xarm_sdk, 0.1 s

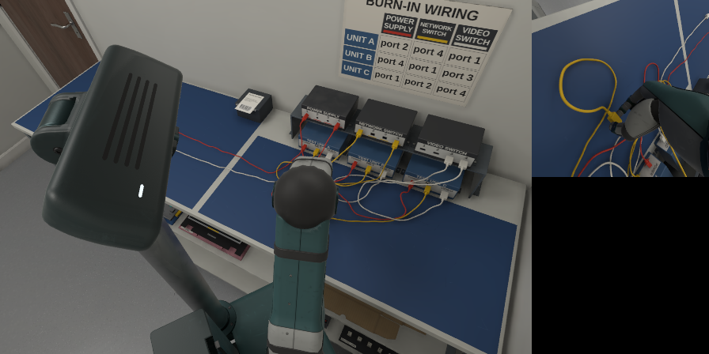R 357 370 908, 58 -20 -79, -44 74 -51, 3, tips 15 34 123, 16 61 125, 7 45 63. Base. Camera 30 -103 1819, 18 59 -78, 91 -41 -10
arm.set_servo_cartesian([357.0, 370.0, 907.9, -147.1, 20.1, -136.7])
arm.set_gripper_position(29)
arm.move_thumb(14.8, 34.4, 123.2)
arm.move_index(15.6, 60.6, 124.8)
arm.move_middle(6.6, 44.8, 62.5)
base.move(0.0, 0.0, 0.0)

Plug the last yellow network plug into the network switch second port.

arm.set_servo_cartesian([377.3, 378.2, 886.2, -146.8, 19.9, -137.6])
arm.set_gripper_position(0)
arm.move_thumb(15.6, 46.3, 119.3)
arm.move_index(17.7, 47.2, 119.7)
